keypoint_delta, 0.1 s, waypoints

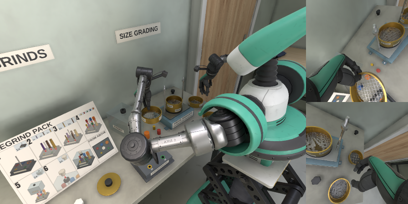R 291 543 868, 9 95 -28, -21 30 93, 25, tips 15 27 125, 24 67 125, 6 67 125, -10 40 66, -22 39 60. L -55 515 708, 11 95 -28, 35 -30 -89, 0, tips 15 -38 124, 23 -52 126, 7 -53 125, -10 -43 56, -22 -42 51. Base. Camera 712, -3 56 83, 100 5 0

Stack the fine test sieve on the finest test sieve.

R502498496502500498499502506t500499500i500500500m500500500r500500500l500500500 L502498497500500501500500501t502484494i498508497m499507497r500501500l500500500 B456502500
